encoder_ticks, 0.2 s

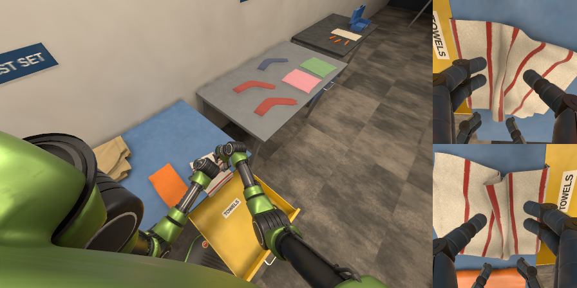R joints -35 24 65 26 -57 147, 526 155 865, -9 5 -99, -47 -88 0, 44, tips 0 -31 146, 12 30 147, -12 30 147. L joints -11 -12 109 -37 -80 -104, 434 216 866, 9 -4 -99, 47 88 1, 44, tips 0 31 146, 12 -30 147, -12 -30 147. Torso joints 718. Base. Head 20 55. Camera 101 26 1713, 54 20 -82, 34 -94 0
1650,2317,2792,2341,1405,3719,44,0,-31,146,12,30,147,-12,30,147,1922,1911,3286,1623,1137,870,44,0,31,146,12,-30,147,-12,-30,147,718,0,0,2048,2276,2673

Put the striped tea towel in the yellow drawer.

1654,2302,2848,2332,1365,3736,44,0,-31,146,12,30,147,-12,30,147,1905,1909,3319,1622,1102,864,44,0,31,146,12,-30,147,-12,-30,147,718,0,0,2048,2275,2673
